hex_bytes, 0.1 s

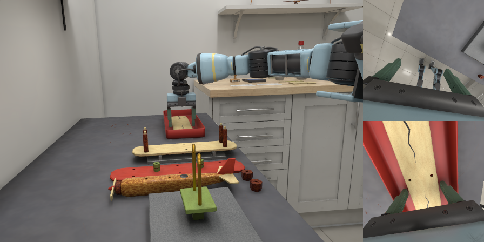R -7 270 1124, -1 100 0, 100 1 8, 82. L 219 86 177, 0 100 0, -37 0 93, 110. Base. Camera 288, -1 22 97, 100 3 0

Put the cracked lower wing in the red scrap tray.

80080080080080080038A800800800800800800000800800800
